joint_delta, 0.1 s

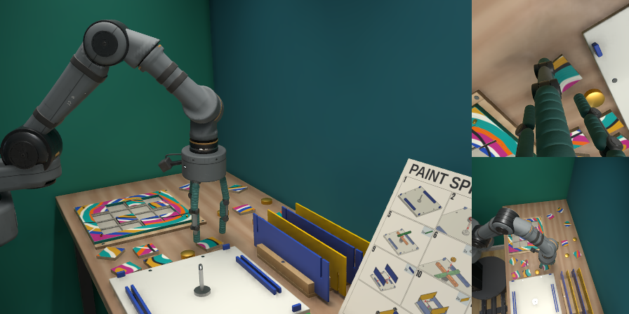R joints 10 14 34 102 -9 55 -54, 552 -159 38, -2 9 -100, 18 -98 -9, 68. Torso joints 682. Base. Camera 138 -1195 522, 42 87 -27, 89 -45 -5

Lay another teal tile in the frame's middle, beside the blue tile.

R495503512508503474511500 B500500500
